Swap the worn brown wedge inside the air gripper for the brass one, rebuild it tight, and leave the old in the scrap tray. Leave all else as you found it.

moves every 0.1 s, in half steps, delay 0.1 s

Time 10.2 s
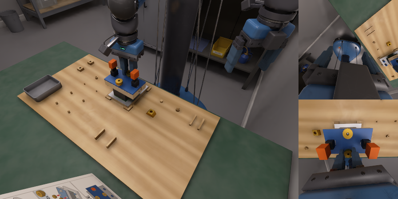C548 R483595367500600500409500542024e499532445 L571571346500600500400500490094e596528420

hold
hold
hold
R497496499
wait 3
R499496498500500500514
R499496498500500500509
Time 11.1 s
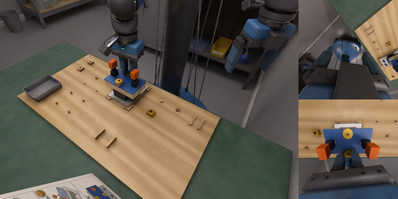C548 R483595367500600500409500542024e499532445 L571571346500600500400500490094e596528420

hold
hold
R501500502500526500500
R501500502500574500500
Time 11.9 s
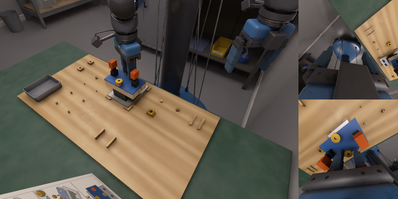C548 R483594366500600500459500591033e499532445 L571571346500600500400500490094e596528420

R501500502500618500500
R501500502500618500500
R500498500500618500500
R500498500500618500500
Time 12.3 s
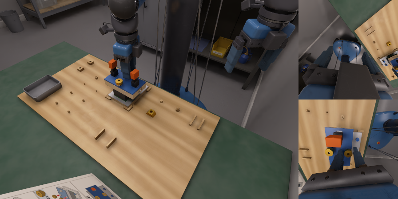C548 R483595367500600500555500583033e499532445 L571571346500600500400500490094e596528420

R500500500499618498500
R500500500499618498500
R500500500500618500500
R500500500500618500500
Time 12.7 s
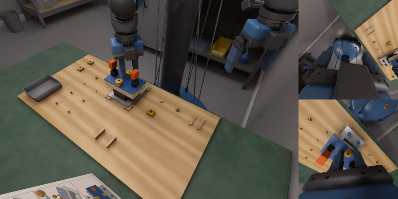C548 R483594367500600500600500509033e499532445 L571571346500600500400500490094e596528420

R500500500500618500500
R500498500501618497500
R500498500499618498500
R500500500500618500500
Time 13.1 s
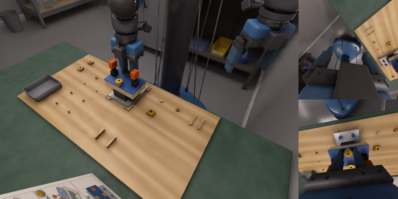C548 R483594366500600500569500427033e499532445 L571571346500600500400500490094e596528420

R501500502500616500500
R500498500500618500500
R500500500500618500500
R500500500500618500500
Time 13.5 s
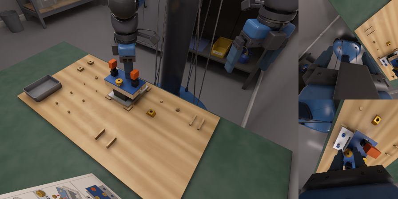C548 R483594366500600500486500401033e499532445 L571571346500600500400500490094e596528420

R500500500500592500500
R500498500499544498500
hold
R501500502500500500500
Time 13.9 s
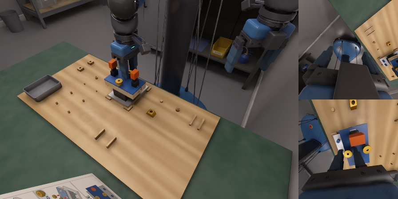C548 R483594366500600500438500422033e499532445 L571571346500600500400500490094e596528420

R500500500
R500500500500500500467
hold
hold
hold
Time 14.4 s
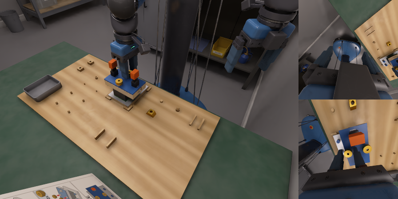C548 R483594366500600500438500422032e499532445 L571571346500600500400500490094e596528420

hold
hold
R500498500500472500500
R500498500498424501500
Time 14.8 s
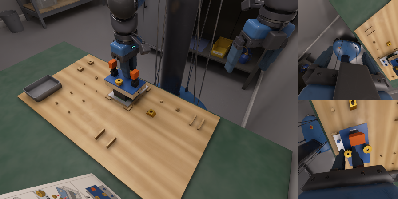C548 R483594367500600500440500420024e499532445 L571571346500600500400500490094e596528420

R500498500498394501500
R500498500498384501500
R499498498498382501500
R499498498498382501500
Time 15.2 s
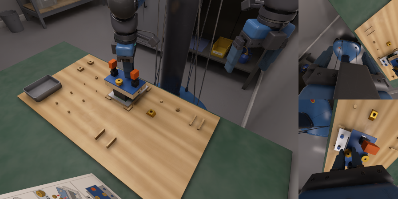C548 R483594367500600500515500401024e499532445 L571571346500600500400500490094e596528420

R499498498498382501500
R499498498498382501500
R499498498498382501500
R499498498498382501500
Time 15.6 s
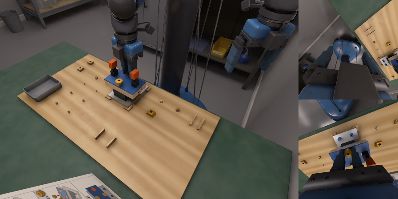C548 R483594367500600500580500441024e499532445 L571571346500600500400500490094e596528420

R499498498500382500500
R499498498500382500500
R499498498498382501500
R499498498498382501500
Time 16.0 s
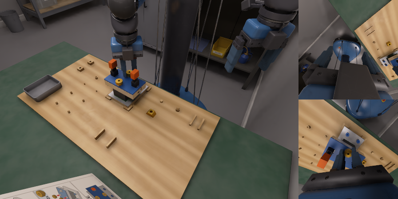C548 R483594367500600500593500537024e499532445 L571571346500600500400500490094e596528420

R501498497500382500500
R502498499500382500500
R502498499498382501500
R500498500500382500500
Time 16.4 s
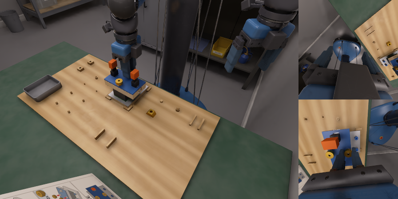C548 R483594367500600500530500596024e499532445 L570571346500600500400500490094e596528420

R500498500500382500500
R502498499498382501500
R502498499500382500500
R500498500500382500500
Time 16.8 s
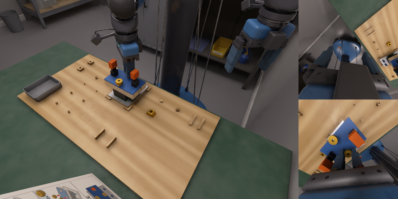C548 R483594367500600500453500588024e499532445 L571571346500600500400500490094e596528420

R500498500500410500500
R500498500500456500500
hold
hold
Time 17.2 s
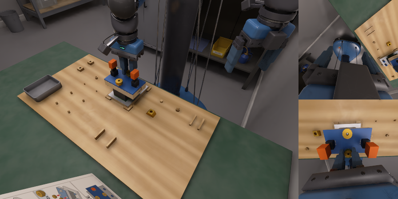C548 R483594367500600500410500543024e499532445 L571571346500600500400500490094e596528420

R500498500500500500514
R500498500500500500509
hold
hold
hold
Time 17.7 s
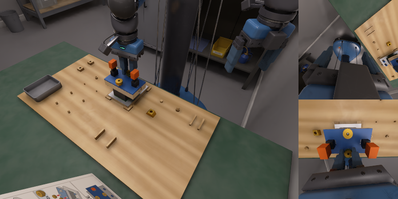C548 R483594366500600500409500543037e499532445 L571571346500600500400500490094e596528420

hold
R500500500500510500500
R500500500500550500500
R501500502500594500500
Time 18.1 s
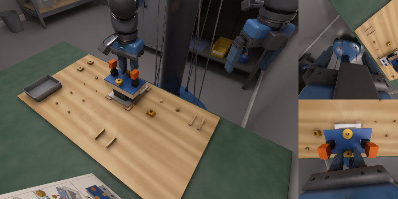C548 R483594366500600500413500550033e499532445 L571571346500600500400500490094e596528420

R501500502500614500500
R500500500500618500500
R500500500500618500500
R500500500500618500500
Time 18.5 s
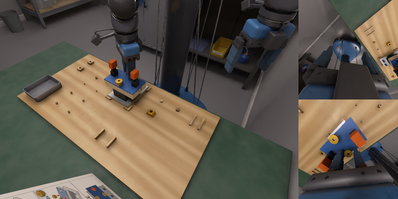C548 R483594366500600500481500598033e499532445 L571571346500600500400500490094e596528420

R500500500500616500500
R500500500500618500500
R500500500500618500500
R500500500500618500500
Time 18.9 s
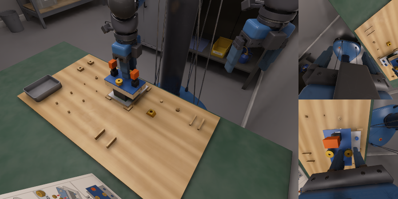C548 R483594366500600500565500576033e499532445 L571571346500600500400500490094e596528420

R500498500500618500500
R501498502499616498500
R501500502499616498500
R500500500500618500500
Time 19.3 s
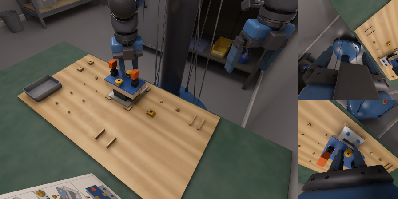C548 R483594367500600500600500498033e499532445 L571571346500600500400500490094e596528420

R500500500500618500500
R500500500500618500500
R500500500500618500500
R500498500500618500500
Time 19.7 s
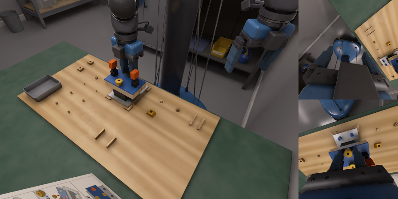C548 R483594367500600500560500420033e499532445 L571571346500600500400500490094e596528420

R500498500499618498500
R500500500499618498500
R501500502500618500500
R500500500500610500500
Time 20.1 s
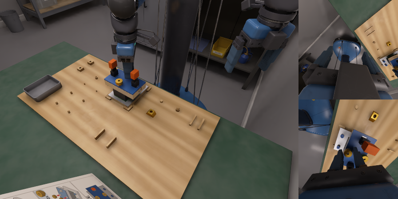C548 R483594367500600500475500403033e499532445 L571571346500600500400500490094e596528420

R500500500500568500500
hold
hold
R500498500500500500500
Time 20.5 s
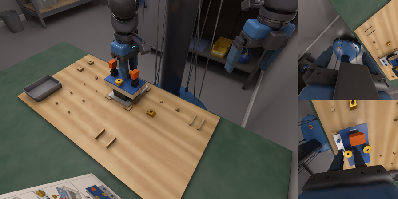C548 R483594367500600500438500421033e499532445 L571571346500600500400500490094e596528420

hold
R500500500500500500467
hold
hold
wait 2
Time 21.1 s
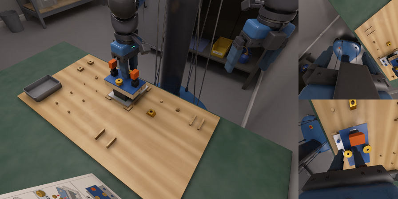C548 R483594367500600500438500421024e499532445 L571571346500600500400500490094e596528420

hold
R500498500500492500500
R500498500500450500500
R500498500500406500500
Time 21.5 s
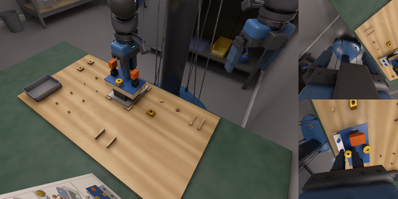C548 R483594367500600500440500420023e499532445 L571571346500600500400500490094e596528420

R500498500500386500500
R500498500500382500500
R500498500500382500500
R500498500500382500500
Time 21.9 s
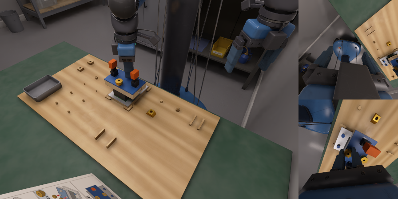C548 R483594367500600500526500404023e499532445 L571571346500600500400500490094e596528420

R500498500500382500500
R500498500500382500500
R500498500500382500500
R500498500500382500500
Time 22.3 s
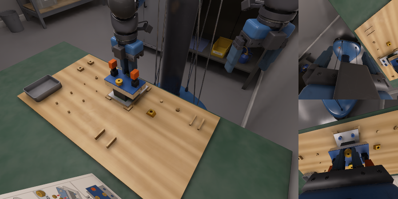C548 R483594367500600500592500460023e499532445 L571571346500600500400500490094e596528420

R500498500500382500500
R500498500500384500500
R502498499500382500500
R502498499500382500500
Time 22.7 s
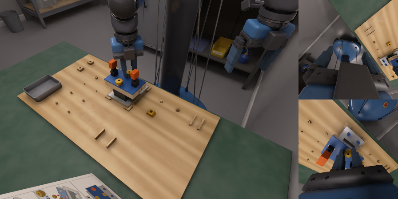C548 R483594367500600500588500547023e499532445 L571571346500600500400500490094e596528420

R502498499500382500500
R502498499500382500500
R502498499500382500500
R502498499500382500500
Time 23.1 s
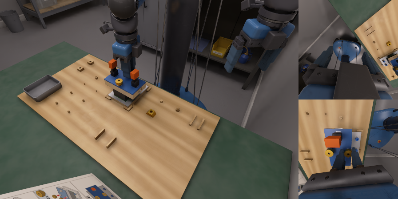C548 R483594367500600500518500598023e499532445 L570571346500600500400500490094e596528420

R502498499500382500500
R502498499500382500500
R502498499500382500500
R502498499500390500500
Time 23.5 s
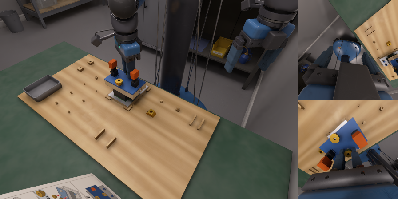C548 R483594367500600500435500576023e499532445 L570571346500600500400500490094e596528420

R500498500500432500500
hold
hold
R502498499500500500500
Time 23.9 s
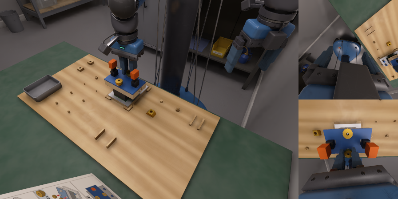C548 R483594367500600500410500543023e499532445 L571571346500600500400500490094e596528420

R502498499500500500514
R500498500500500500510
hold
hold
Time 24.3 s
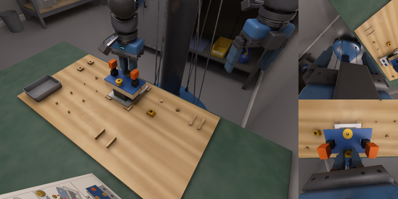C548 R483594366500600500410500543033e499532445 L571571346500600500400500490094e596528420

R501500502
hold
R501500502500508500500
R500500500500550500500
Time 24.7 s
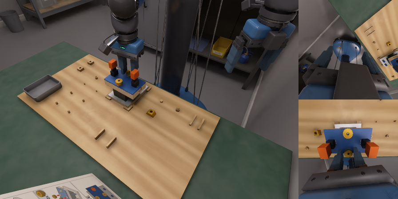C548 R483594367500600500410500544033e499532445 L571571346500600500400500490094e596528420

R500500500500594500500
R500500500500614500500
R500500500500618500500
R500500500500618500500
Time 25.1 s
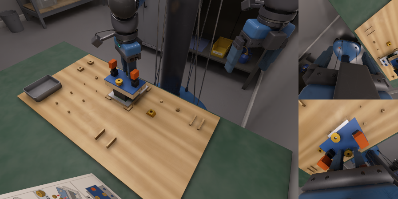C548 R483594367500600500470500595033e499532445 L571571346500600500400500490094e596528420

R500498500500618500500
R500498500500618500500
R500500500500618500500
R500500500500618500500
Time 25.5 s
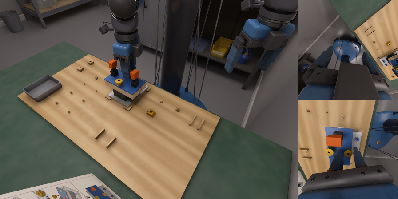C548 R483594366500600500556500583033e499532445 L571571346500600500400500490094e596528420

R501500502500616500500
R501500502499616498500
R500500500499618498500
R500498500500618500500
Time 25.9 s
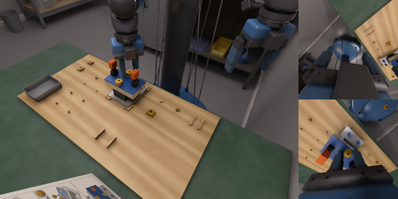C548 R483594367500600500600500509033e499532445 L571571346500600500400500490094e596528420

R500498500500618500500
R500500500500618500500
R500500500500618500500
R500500500500618500500
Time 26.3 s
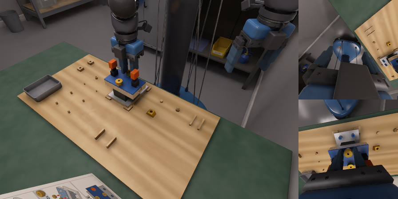C548 R483594367500600500577500436033e499532445 L571571346500600500400500490094e596528420

R500500500499618498500
R500500500499618498500
R500498500500618500500
R500498500500616500500
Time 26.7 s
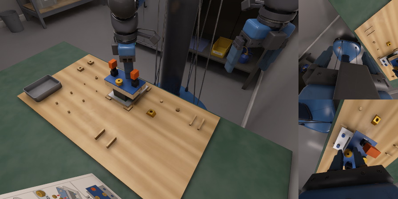C548 R483594367500600500486500401033e499532445 L571571346500600500400500490094e596528420

R500500500500608500500
R501500502500568500500
R500500500500524500500
hold
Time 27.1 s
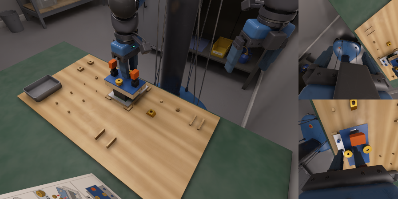C548 R483594367500600500438500421033e499532445 L571571346500600500400500490094e596528420

hold
R501498502500500500467
hold
R500500500
hold
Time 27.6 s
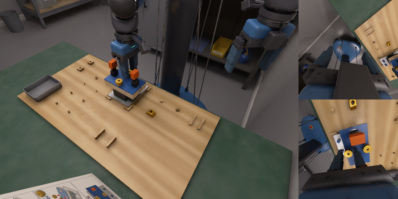C548 R483594367500600500438500421024e499532445 L571571346500600500400500490094e596528420

hold
hold
R500500500500492500500
R500500500500450500500
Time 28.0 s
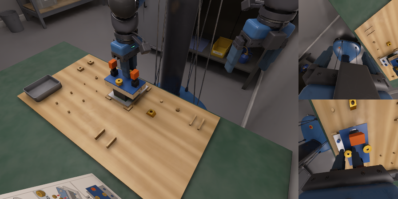C548 R483594367500600500440500420024e499532445 L571571346500600500400500490094e596528420

R500500500500406500500
R500500500500386500500
R500500500500382500500
R500500500500382500500
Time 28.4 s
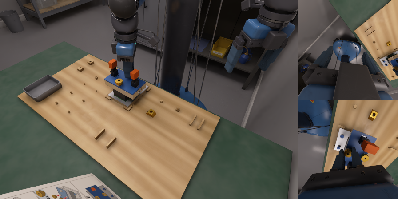C548 R483594367500600500504500400024e499532445 L571571346500600500400500490094e596528420

R500500500500382500500
R500500500500382500500
R500500500500382500500
R500500500500382500500
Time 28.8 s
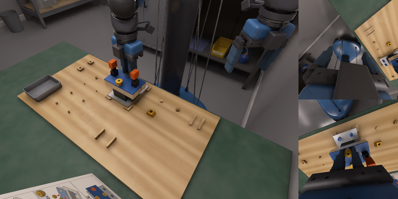C548 R483594367500600500587500450024e499532445 L571571346500600500400500490094e596528420

R500500500500382500500
R500500500500382500500
R500500500500382500500
R502500499498382501500
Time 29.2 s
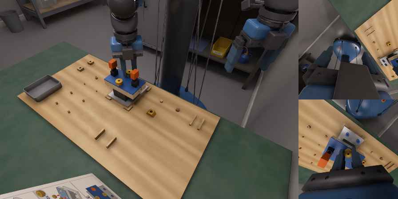C548 R483594367500600500593500537024e499532445 L571571346500600500400500490094e596528420

R502500499498382501500
R502500499500382500500
R502500499500382500500
R502500499498382501500
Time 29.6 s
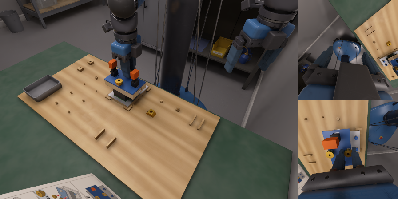C548 R483594367500600500529500596024e499532445 L570571346500600500400500490094e596528420

R502500499498382501500
R502500499500382500500
R502500499500382500500
R502500499500382500500
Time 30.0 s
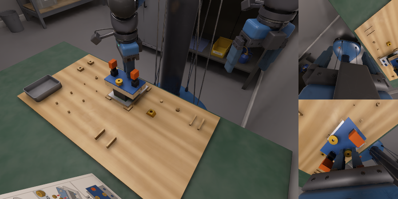C548 R483594367500600500444500583024e499532445 L570571346500600500400500490094e596528420

R500500500500390500500
R500500500500432500500
R500500500500476500500
hold
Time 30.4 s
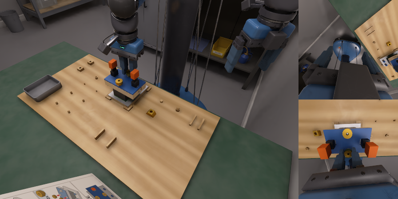C548 R483594367500600500410500543024e499532445 L571571346500600500400500490094e596528420

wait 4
R500502500
hold
hold
R500502500500500500515
R500502500500500500509
hold
hold
hold
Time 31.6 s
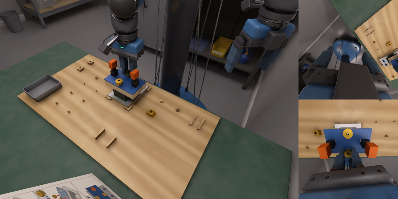C548 R483594367500600500410500543029e499532445 L571571346500600500400500490094e596528420

hold
hold
hold
R501500502500528500500
R501500502500574500500
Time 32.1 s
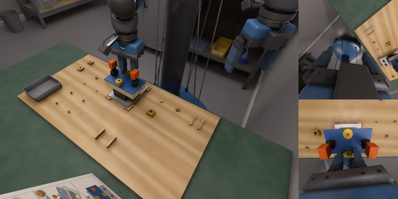C548 R483594366500600500410500543033e499532445 L571571346500600500400500490094e596528420

R500498500500606500500
R500498500500616500500
R500500500500618500500
R500500500500618500500
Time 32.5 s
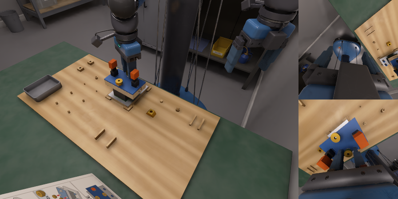C548 R483594367500600500459500591033e499532445 L571571346500600500400500490094e596528420

R500500500500618500500
R500500500500618500500
R500500500500618500500
R500500500500618500500
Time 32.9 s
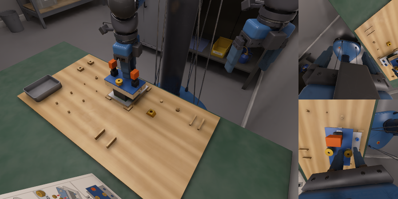C548 R483594367500600500556500583033e499532445 L571571346500600500400500490094e596528420

R500498500500618500500
R500498500500618500500
R500500500500618500500
R500500500500616500500
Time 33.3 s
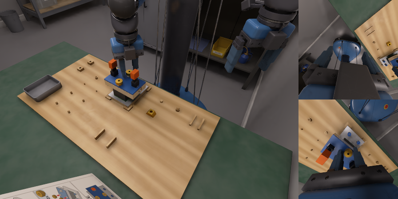C548 R483594367500600500600500508033e499532445 L571571346500600500400500490094e596528420

R500500500500616500500
R500500500499618498500
R501500502499618498500
R501498502500618500500
